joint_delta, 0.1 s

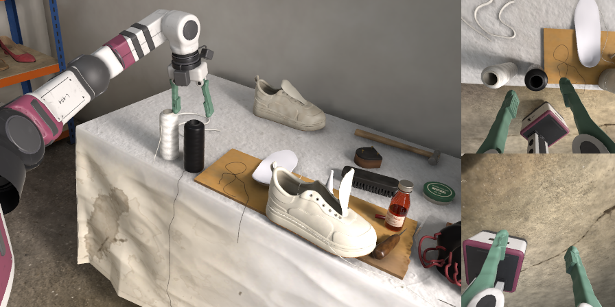R joints 29 -1 87 1 -114 9, 467 -212 536, 0 0 -100, 0 -100 0, 100. L joints 34 84 44 -115 102 -154, 390 618 787, 13 7 -99, 90 -43 9, 74. Torso joints 477. Camera 328 -384 1262, 14 85 -52, 99 -13 6

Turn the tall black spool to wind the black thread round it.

R500500499500500500500 L511493489481486492500
